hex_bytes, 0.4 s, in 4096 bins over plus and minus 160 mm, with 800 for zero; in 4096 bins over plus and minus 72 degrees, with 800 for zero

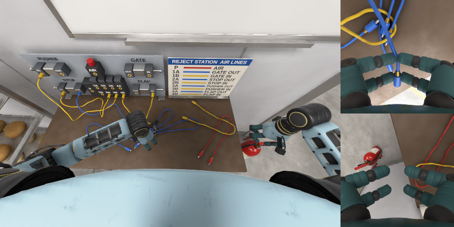R 390 545 163, 0 100 0, -95 0 31, 20, tips 19 -18 109, 19 18 109, -19 18 109, -19 -18 109. L -119 617 185, -4 100 5, 66 6 -75, 0, tips 19 7 107, 19 -8 107, -19 -11 107, -19 12 107. Base. Head 1 62. Camera 675, 0 88 47, 100 0 0

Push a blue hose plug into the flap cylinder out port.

800800800800800800D148008008008008008008008008008008008008355F375884B858B99FFF800800800800800800800800800800800800800800800800800
